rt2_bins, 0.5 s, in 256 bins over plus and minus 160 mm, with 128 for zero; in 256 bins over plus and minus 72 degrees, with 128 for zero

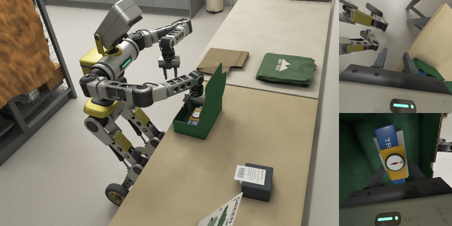R 491 -2 853, 0 0 -100, -100 3 0, 65. L 281 152 932, 0 0 -100, 96 28 0, 44. Base. Camera 955 -1142 1889, -37 67 -64, 91 41 -10

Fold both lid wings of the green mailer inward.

0 126 86 201 137 129 128 139 162 147 198 120 128 120 138 128 128 128
